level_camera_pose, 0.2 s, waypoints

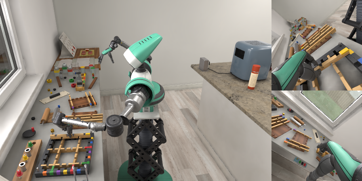R -266 631 1843, -1 100 -1, -99 -1 -16, 96, tips 15 -12 123, 21 106 124, 4 106 125, -13 107 122, -28 104 102. L -435 889 1139, 1 100 0, 8 0 -100, 0, tips 15 -36 124, 16 -57 126, 7 -46 63, -11 -43 56, -22 -41 51. Base. Camera 962, 0 44 90, 100 1 0
R434658711499600499401499484096t500500500i500500500m500500500r500500500l500500500 L391722535501600500508500400000t500500500i500500500m500500500r500500500l500500500 B500500500

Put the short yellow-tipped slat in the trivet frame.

L391723535501600500508500400000t501491497i502510497
